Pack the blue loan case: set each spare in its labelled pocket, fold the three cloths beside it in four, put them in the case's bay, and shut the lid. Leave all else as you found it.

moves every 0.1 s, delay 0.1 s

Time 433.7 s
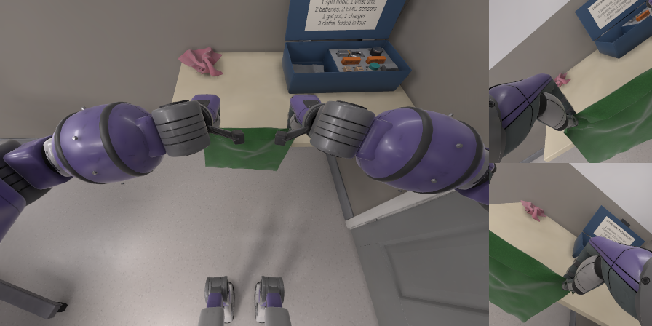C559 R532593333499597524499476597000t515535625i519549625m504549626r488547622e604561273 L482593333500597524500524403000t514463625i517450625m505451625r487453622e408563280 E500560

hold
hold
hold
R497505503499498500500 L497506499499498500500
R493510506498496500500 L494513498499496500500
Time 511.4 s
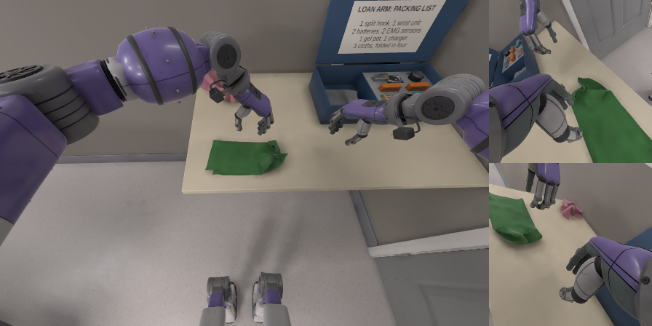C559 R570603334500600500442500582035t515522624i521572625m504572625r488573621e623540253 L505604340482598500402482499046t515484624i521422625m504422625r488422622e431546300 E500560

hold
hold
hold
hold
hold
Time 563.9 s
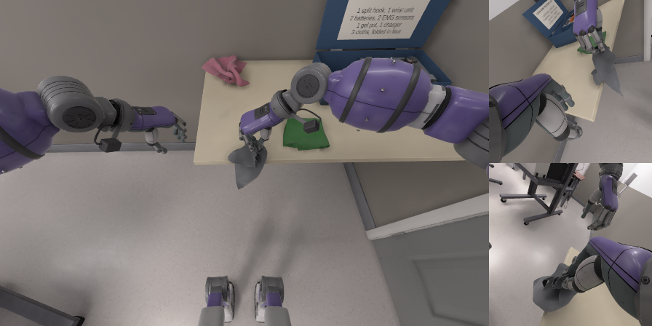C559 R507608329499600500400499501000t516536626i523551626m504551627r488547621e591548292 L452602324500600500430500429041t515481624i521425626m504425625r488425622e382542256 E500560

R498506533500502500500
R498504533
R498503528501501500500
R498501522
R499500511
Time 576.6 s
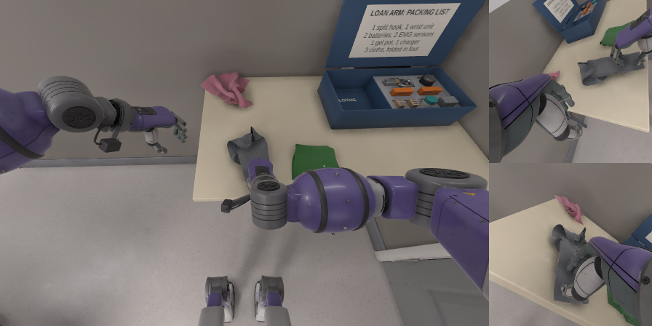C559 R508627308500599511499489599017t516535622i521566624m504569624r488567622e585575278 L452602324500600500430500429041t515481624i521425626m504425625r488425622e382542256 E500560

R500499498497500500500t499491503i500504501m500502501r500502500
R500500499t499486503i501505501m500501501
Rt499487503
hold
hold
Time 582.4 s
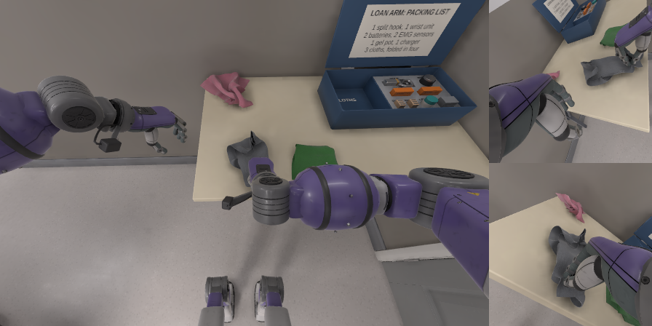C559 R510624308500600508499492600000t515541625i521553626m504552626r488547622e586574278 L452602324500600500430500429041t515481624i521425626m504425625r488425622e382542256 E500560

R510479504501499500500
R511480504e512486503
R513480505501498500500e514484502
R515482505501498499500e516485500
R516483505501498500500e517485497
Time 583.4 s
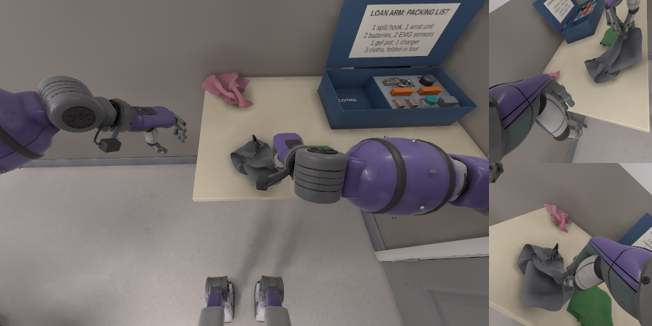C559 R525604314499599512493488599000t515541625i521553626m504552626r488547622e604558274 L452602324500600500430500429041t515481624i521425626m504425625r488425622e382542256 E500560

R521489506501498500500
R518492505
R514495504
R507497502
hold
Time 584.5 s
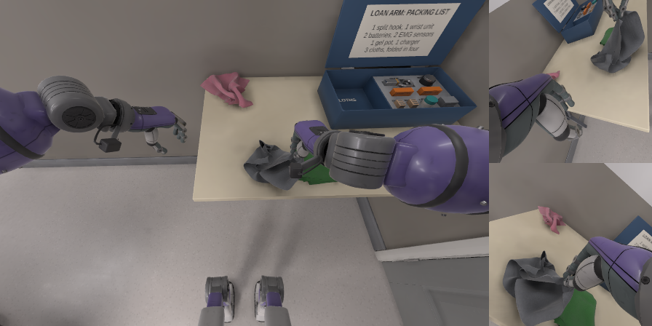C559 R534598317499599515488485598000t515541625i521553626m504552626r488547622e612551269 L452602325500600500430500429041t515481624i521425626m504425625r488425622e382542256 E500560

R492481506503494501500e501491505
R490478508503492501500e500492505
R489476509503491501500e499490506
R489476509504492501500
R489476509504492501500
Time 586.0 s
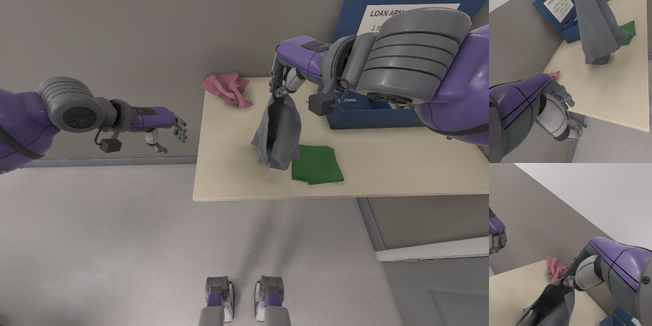C559 R517560333480592533454461580000t514541625i521552626m504552626r488547622e610537278 L452602325500600500430500429041t515481624i521425626m504425625r488425622e382542256 E500560

R491479510505494502500
R492479509504494502500
R493484507504495502500
R495488506503497502500
R497493503
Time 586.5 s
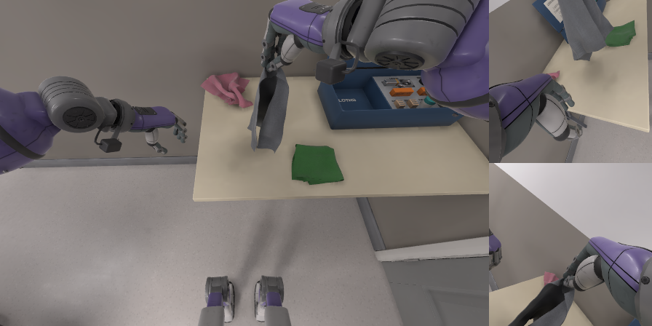C559 R512551337473589538449454573000t514541625i521552626m504552626r488547622e609535280 L452602325500600500430500429041t515481624i521425626m504425625r488425622e382542256 E500560

hold
hold
hold
hold
hold
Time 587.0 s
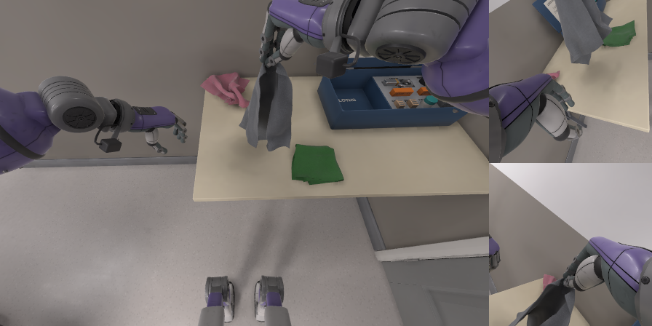C559 R512550337473588538449453572000t514541625i521552626m504552626r488547622e608535280 L452602325500600500430500429041t515481624i521425626m504425625r488425622e382542256 E500560

hold
hold
hold
hold
hold
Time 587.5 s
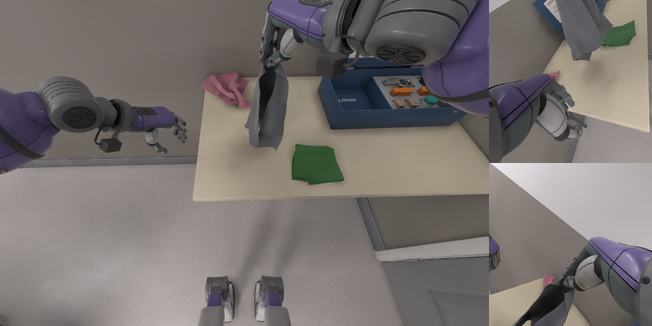C559 R512550337473589538449453572000t514541625i521552626m504552626r488547622e609535280 L452602325500600500430500429041t515481624i521425626m504425625r488425622e382542256 E500560

hold
hold
hold
hold
hold
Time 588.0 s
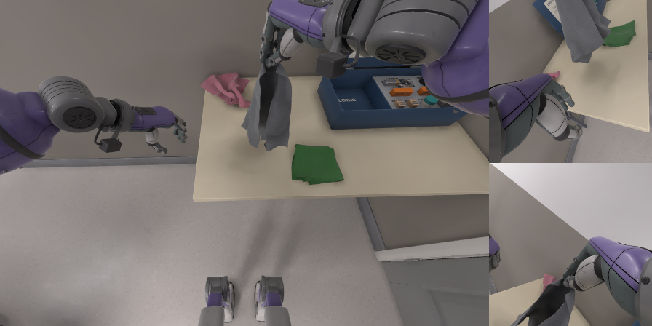C559 R512550337473589538449453572000t514541625i521552626m504552626r488547622e609535280 L452602325500600500430500429041t515481624i521425626m504425625r488425622e382542256 E500560

hold
hold
hold
hold
hold
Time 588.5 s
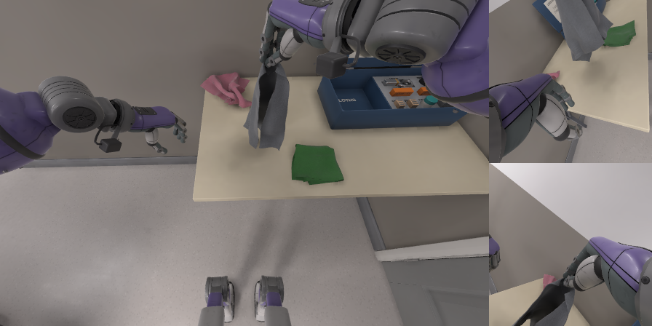C559 R512550337473589538449453572000t514541625i521552626m504552626r488547622e609535280 L452602325500600500430500429041t515481624i521425626m504425625r488425622e382542256 E500560

hold
hold
hold
hold
hold
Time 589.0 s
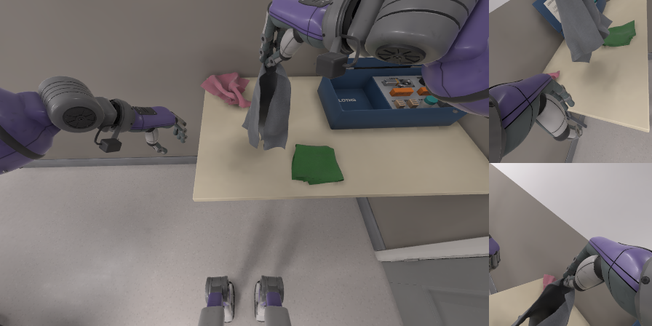C559 R512550337473589538449453572000t514541625i521552626m504552626r488547622e609535280 L452602325500600500430500429041t515481624i521425626m504425625r488425622e382542256 E500560

hold
hold
hold
hold
hold
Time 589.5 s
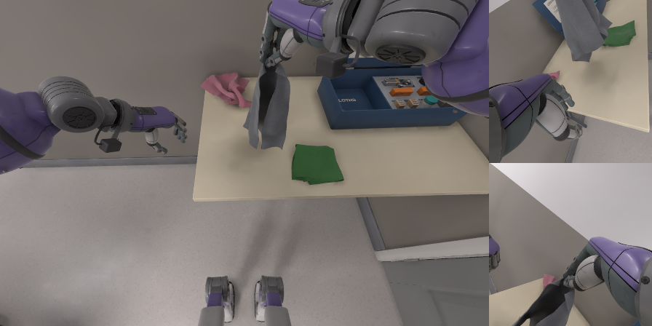C559 R512550337473589538449453572000t514541625i521552626m504552626r488547622e609535280 L452602325500600500430500429041t515481624i521425626m504425625r488425622e382542256 E500560

hold
hold
hold
hold
hold
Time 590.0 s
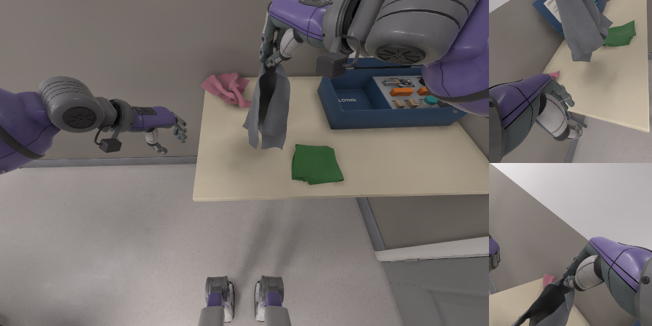C559 R512550337473589538449453572000t514541625i521552626m504552626r488547622e609535280 L452602325500600500430500429041t515481624i521425626m504425625r488425622e382542256 E500560

hold
hold
hold
hold
L506499495501501501500t500496500i500504500m500504500r500503500
L513498488503501503500t500495499i500503499m500501499r500504500
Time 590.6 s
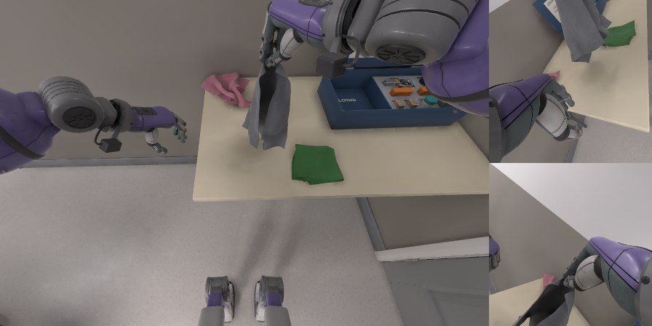C559 R512550337473589538449453572000t514541625i521552626m504552626r488547622e609535280 L452602324500600500430500429040t515481624i521425626m504426625r488425622e382542256 E500560

L521497482505502504500t500490498i500506498m500503499
L525496479506503505500t500499500i500502500m500501500
L530496477507503507500t500495500i500504500m500502500
L532496478507503507500t501491498i500506499m500504499
L534496480507503507500t500500501i499500500m500501500
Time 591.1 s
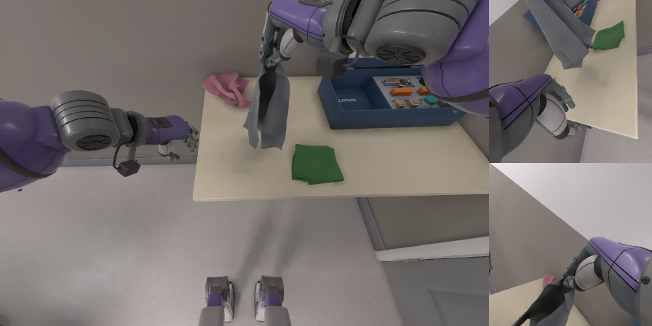C559 R512550337473589538449453572000t514541625i521552626m504552626r488547622e609535280 L464600315491599511427501432028t515474624i521432625m504429625r488429621e385547260 E500560

L534497482507503507500t500505501i500496501
L534497486508503507500i500495501
L535498489508504507500e533523532
L535499493508504507500e537521532
L535500496508504507500e542521530
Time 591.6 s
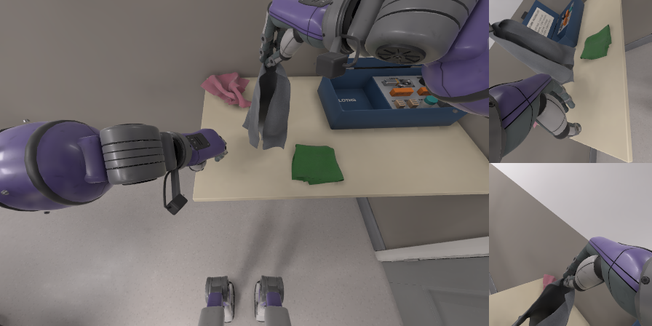C559 R512550337473589538449454572000t514541625i521552626m504552626r488547622e608535280 L482598308480595526423500437031t515476624i521430625m504430625r488429621e400559275 E500560

L535501498509503507500e545520527
R500501500500499500500 L536501499510504508500e547517525
L537501502511504508500e549514523
L536501504511504508500e547510519
L535502505510504507500e544507516
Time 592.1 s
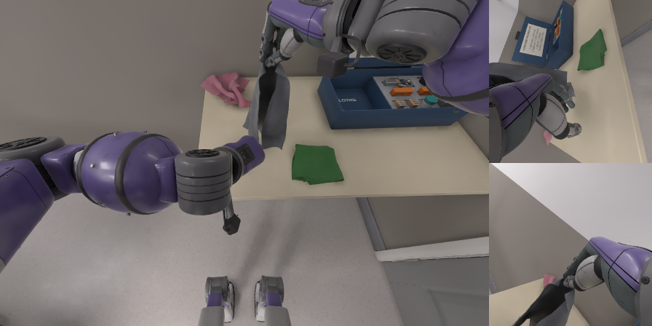C559 R512550337473589538448454572000t514541625i521552626m504552626r488547622e609535280 L501598308469585543419500442031t515476624i521430625m504430625r488429621e425567288 E500560

L531501506509504506500e538503512
L525502506507503505500e530501508
R500499500 L519501506506502504500
L511501504
hold
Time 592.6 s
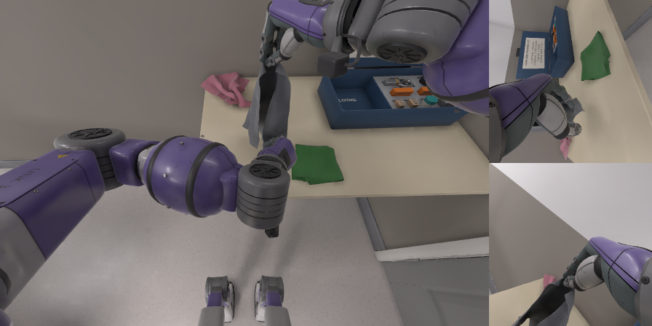C559 R512550337473589538448453572000t514541625i521552626m504552626r488547622e609535280 L515598312463574556416500446032t515476624i521430625m504430625r488429621e440568292 E500560

hold
hold
hold
hold
hold
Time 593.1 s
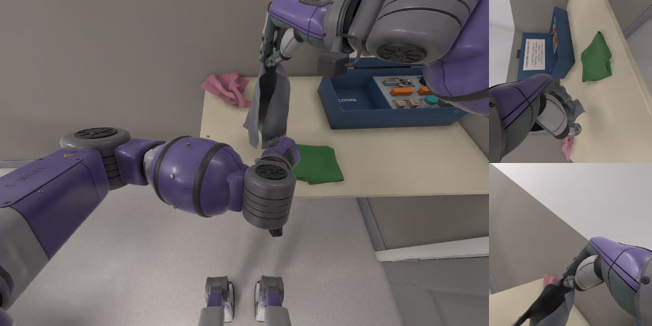C559 R512550337473589538448453572000t514541625i521552626m504552626r488547622e609535280 L515598312464574556416500446032t515476624i521430625m504430625r488429621e440568292 E500560

hold
L498500502
L496501505
L494501508
L493501511
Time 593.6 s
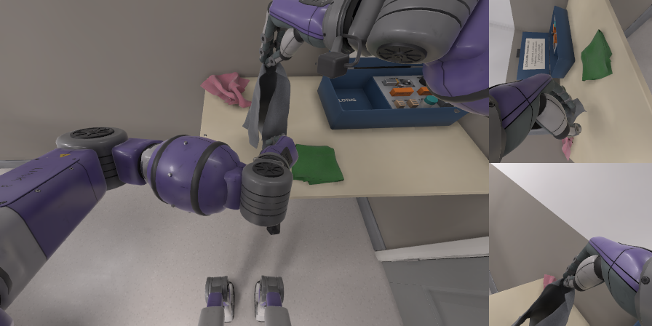C559 R512550337473589538448453572000t514541625i521552626m504552626r488547622e609535280 L513599314464574556416500446032t515476624i521430625m504430625r488429621e438568292 E500560

L492501512
L492502513
L491502513
L491502513
L492501512
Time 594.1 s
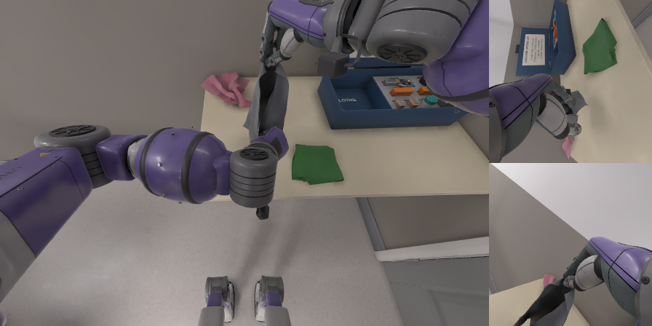C559 R512550337473589538448453572000t514541625i521552626m504552626r488547622e609535280 L509600321464574556416500446032t515476624i521430625m504430625r488429621e432566292 E500560

L492501511
L493501509
L495501507
hold
L500500501
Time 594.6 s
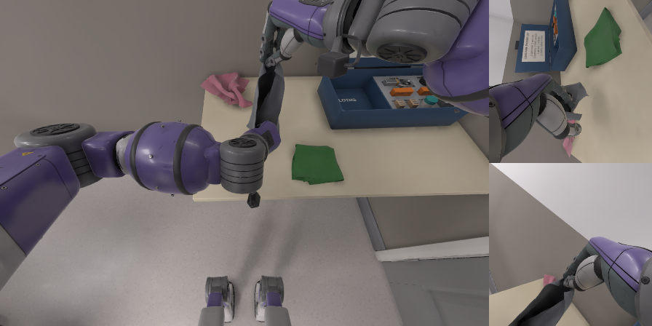C559 R512550337473589538448453572000t514541625i521552626m504552626r488547622e609535280 L506600325464574556416500446032t515476624i521430625m504430625r488429621e428564291 E500560

hold
hold
hold
hold
hold
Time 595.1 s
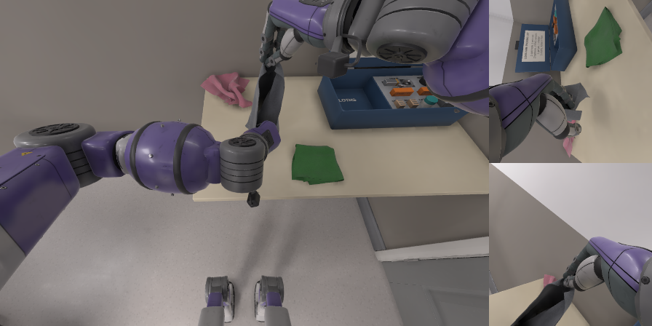C559 R512550337473589538448453572000t514541625i521552626m504552626r488547622e609535280 L506600325464574556416500446032t515476624i521430625m504430625r488429621e428564291 E500560

hold
hold
hold
hold
hold
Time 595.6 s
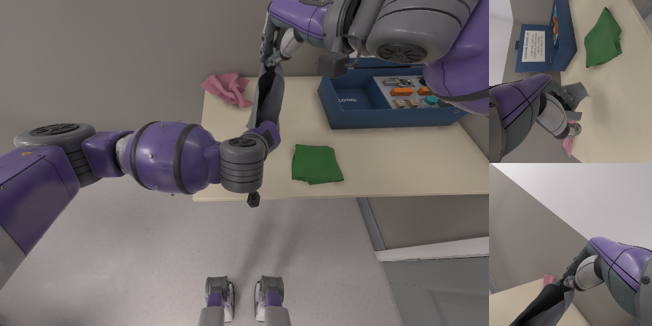C559 R512550337473589538448453572000t514541625i521552626m504552626r488547622e609535280 L506600325464574556416500446032t515476624i521430625m504430625r488429621e428564291 E500560

hold
hold
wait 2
L499499502e498496502
L498498505e497494503
L497498506
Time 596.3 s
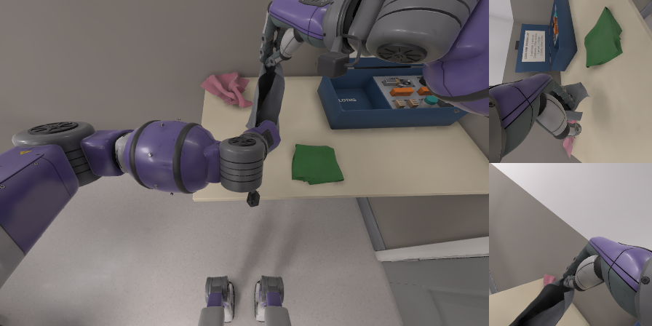C559 R512550337473589538448453572000t514541625i521552626m504552626r488547622e609535280 L506600326464574556416500446032t515476624i521430625m504430625r488429621e428563292 E500560

L497498505
L498498503
hold
hold
hold
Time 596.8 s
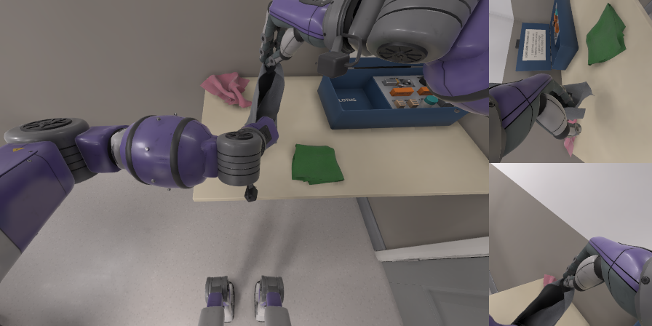C559 R512550337473589538448453572000t514541625i521552626m504552626r488547622e609535280 L505599327464574556416500446032t515476624i521430625m504430625r488429621e427562292 E500560

hold
Lt500495500i500503500m500503500r500504500
Lt500494500i500504500m500504500r500505500
Li500504500m500504500r500505500
Lt500495500i500505500m500504500r500505500
